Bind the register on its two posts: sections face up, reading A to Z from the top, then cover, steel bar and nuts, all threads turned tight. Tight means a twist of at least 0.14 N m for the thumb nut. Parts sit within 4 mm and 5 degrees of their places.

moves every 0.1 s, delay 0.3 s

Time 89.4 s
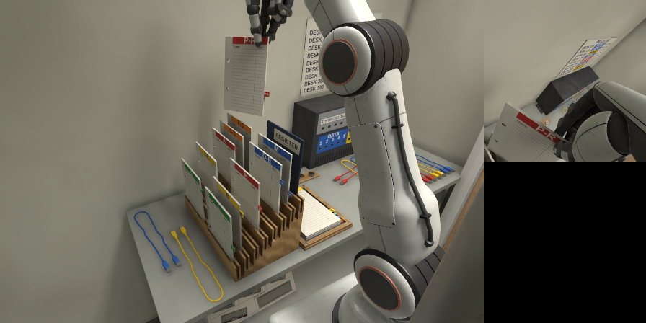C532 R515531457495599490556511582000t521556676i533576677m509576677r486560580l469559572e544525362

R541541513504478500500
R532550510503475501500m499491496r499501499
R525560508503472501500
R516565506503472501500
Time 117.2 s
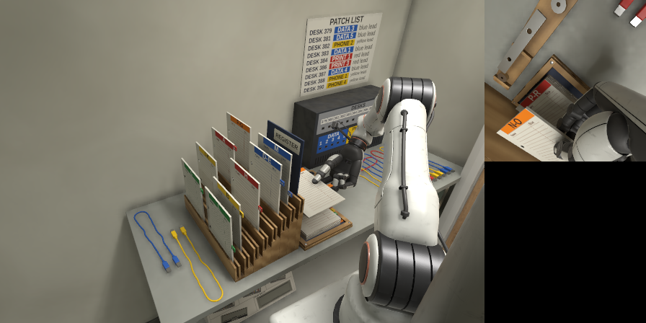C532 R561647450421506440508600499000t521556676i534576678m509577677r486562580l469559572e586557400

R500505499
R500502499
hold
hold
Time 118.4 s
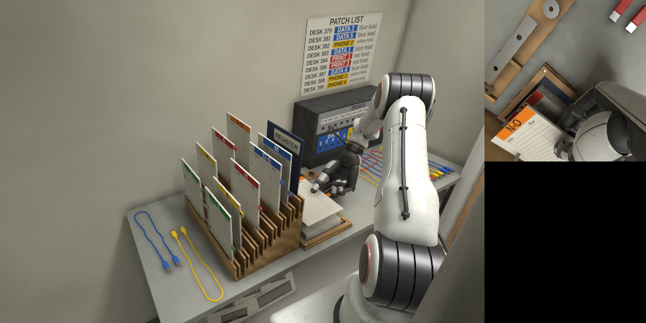C532 R561656449422521441521598507000t521556676i534576678m509577678r486562580l469559572e584553398

Rt500499500i500502500m500503501
Rt501497500i500504500m500506501
Rm500507501
Rt500499500m500508501
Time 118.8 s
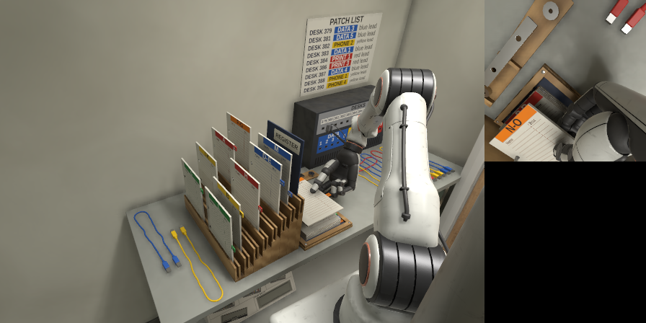C532 R560656449423525441524597509004t520553676i534577678m509577677r486562580l469559572e583551397

hold
Rm501509502
Rm501509503
Rm501510504
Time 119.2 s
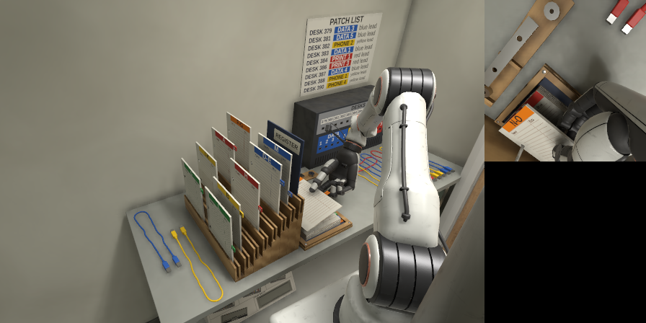C532 R560656449423525441525596509008t521550676i534581678m509578676r486562580l469559572e582550397

Rm501511504
hold
R500502498500500500500m501511504
R505503500502500497500m501512504
R511504503504500493500r501500500l499500500
R516505506505500490500m501512504
R518505508506500489500m501511504
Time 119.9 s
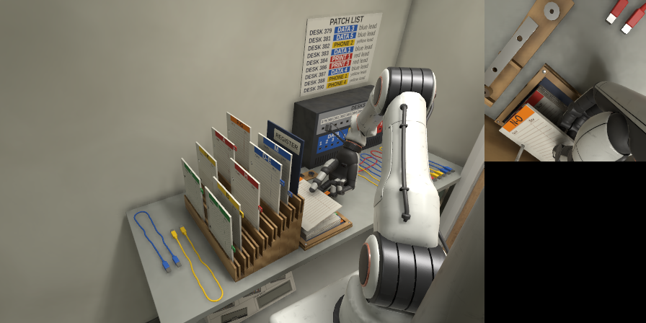C532 R560656449423526441525596509009t521551676i534581678m509579676r486562580l469559572e582550396

R520501509505500490500m501503501r499500500l501500500
R521496509504500492500m500496499
R516486508504500495500i500501500m499492498r499499502l501498503
R509475503503499495500m499493498r500498506l501499504
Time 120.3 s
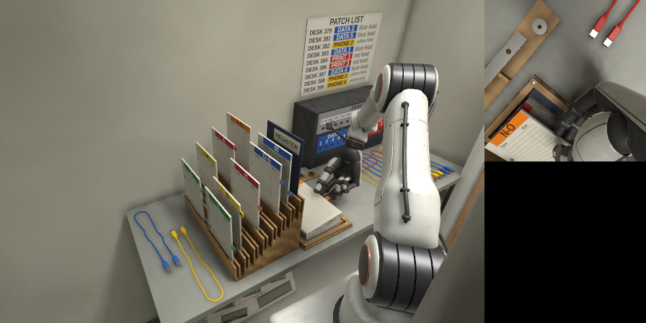C532 R566659453428540444538591516015t521551676i534582678m510591680r487562580l467559572e581547394

R498463496505499492500t501499500r500499506l501498507
R489455489508499488500r500498508l501499503
R485448485510500485500r500500505l502497505
R484447485511499484500r500500503l501498504
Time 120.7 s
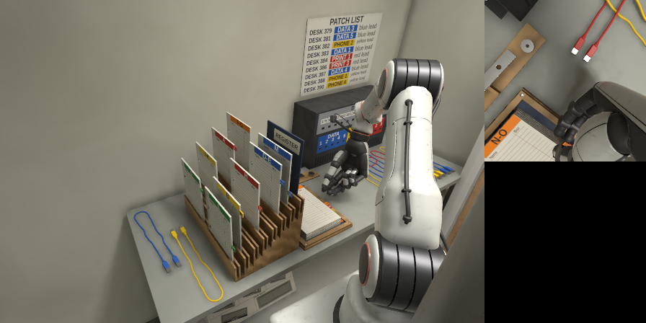C532 R574654456432550446546586521012t521551676i534582678m509585679r486560583l468558575e581544391

R483448485510499484500i499500500r500500503
R481446483511499484500l500500502
R480443481512499482500r500499502l500501502
R477441479512499481500r500499501
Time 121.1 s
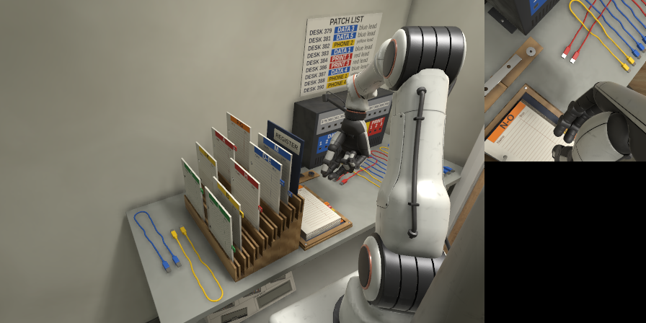C532 R569634452444570455562571533012t521550676i534583678m509583678r486559590l470555582e572526371

R472440477513498480500r500499501
R469443474513498479500r500499501
R469450473512499480500
R468456474511499481500
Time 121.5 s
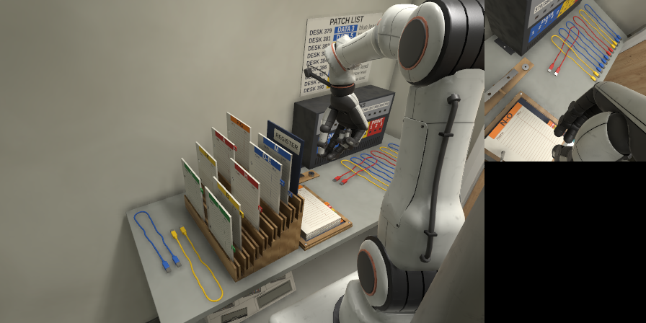C532 R562611445465589471578545545012t522550676i533583678m509583678r486558593l469556584e564517343

R467463474511499482500
R465466473511499483500
R465472472510500484500
R466477472509500484500
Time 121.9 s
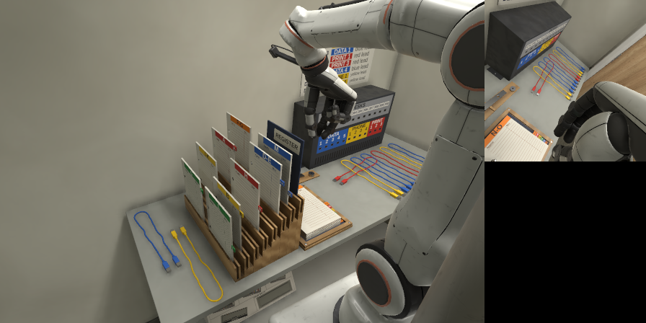C532 R550589434495600492585509551012t522550676i533583678m509583678r486557594l469556584e567516323

R465485471509500484500
R465497468509500484500
R468509469508500486500
R479517478504500491500
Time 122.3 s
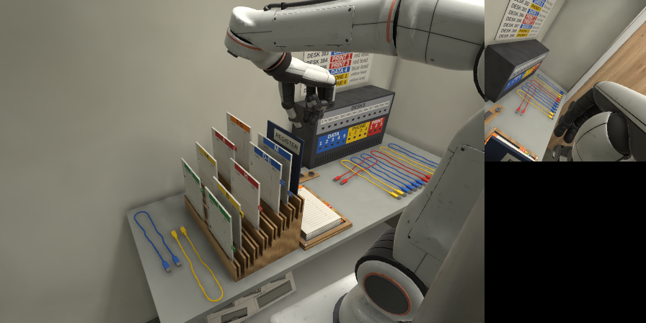C532 R537575423520597511583477550012t522550676i533583678m509583678r486557594l469556584e572516321

R490517488501500495500
R497510495
hold
hold
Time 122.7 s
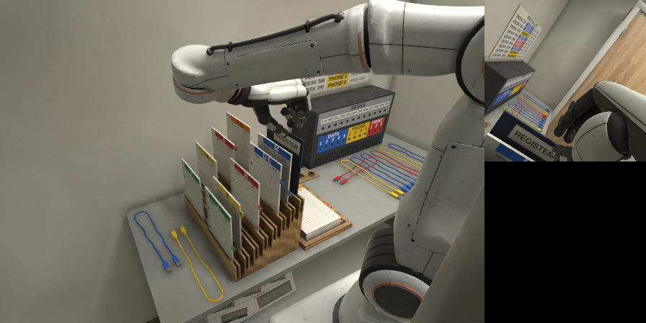C532 R526577411539589525576454546012t522550676i533583678m509583678r486557594l469556584e567515327

hold
hold
hold
R501501501
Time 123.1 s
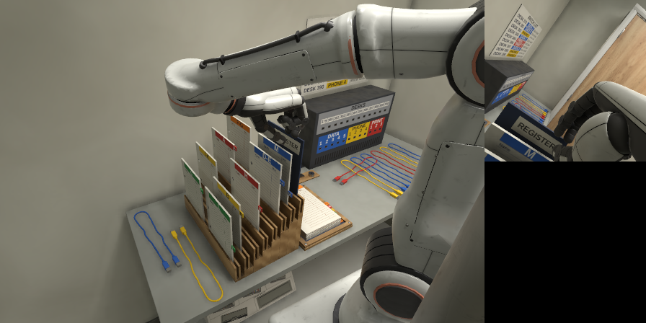C532 R525579409540588525575453546012t522550676i533583678m509583678r486557594l469556584e566515328

hold
R502500501
hold
hold
R501509500
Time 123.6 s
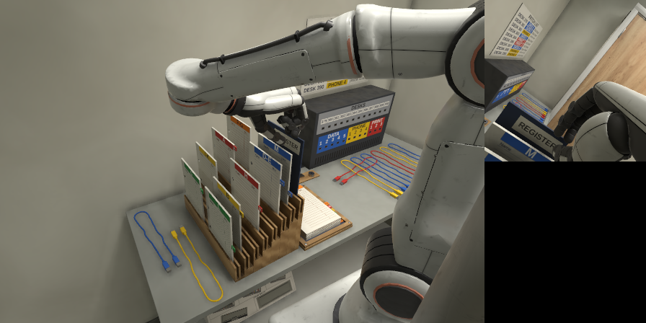C532 R525580410540588524576453546012t522550676i533583678m509583678r486557594l469556584e566515328

R501517499
R500520499
R499518499
R499515499500500500500
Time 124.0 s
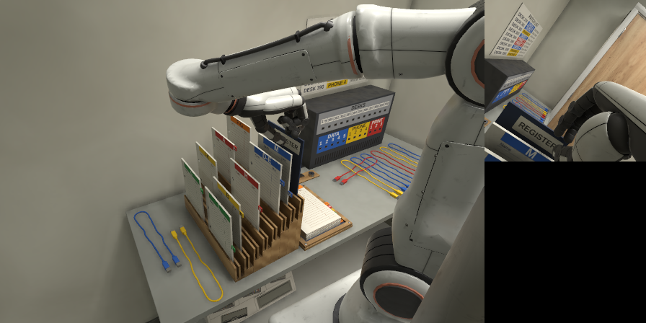C532 R525581410540588524576453546012t522550676i533583678m509583678r486557594l469556584e566515328

R499511499
R499509499
R499507499t500502500i500497500m500497500
R500504499t500504500i500495500m500495500
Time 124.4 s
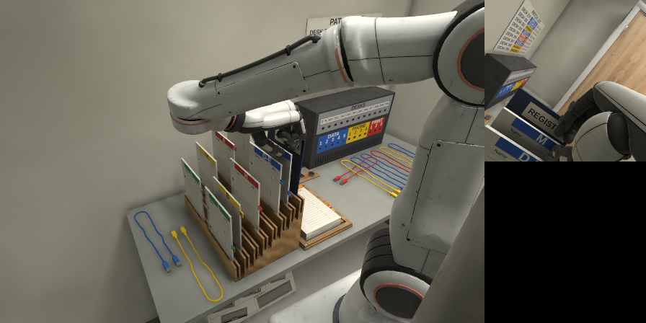C532 R524589409541588525575453546012t522550676i533583678m509582678r486557594l469556584e563515329

Ri500494500m500495500
Rt500503501i500494500m500495500
Rt500503499i500497499m499498499
Rt501514495i498493497m499494497r500500497l501500498
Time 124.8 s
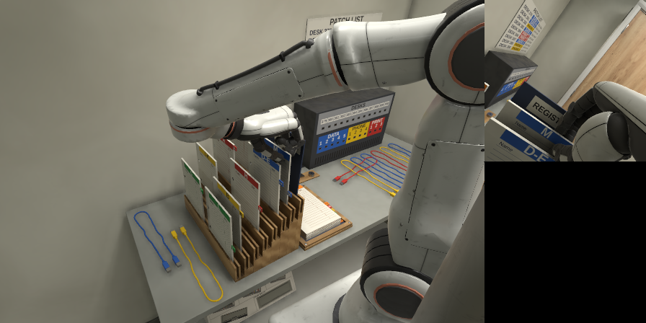C532 R524592409541588525575453546007t522552676i533580678m509580678r486557594l469556584e562515330

Rt502524490i497489495m499489494r500500496l501501496
Rt503527489i497487494m499488493r500500496
Ri497486494m499487493r500500496l501501496
Rr500500496l501501497
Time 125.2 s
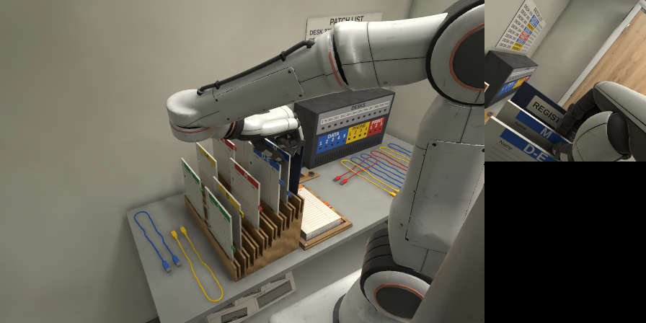C532 R524592409540588524576453546003t522553676i534577678m509578678r486557593l470556584e562515330

Rm499487494r500501496l501501497
Rr500501496l500501497
hold
Rr499501496l500501497
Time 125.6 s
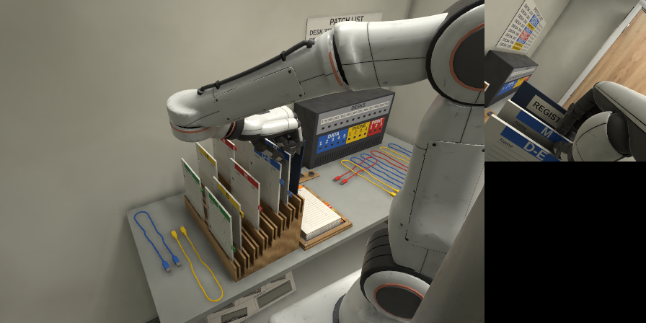C532 R524592409540588524576453546000t522555676i533577678m509577677r486557587l470557578e562515330

hold
Rr500501497l500501497
R501499501
Rr500502498l500500499
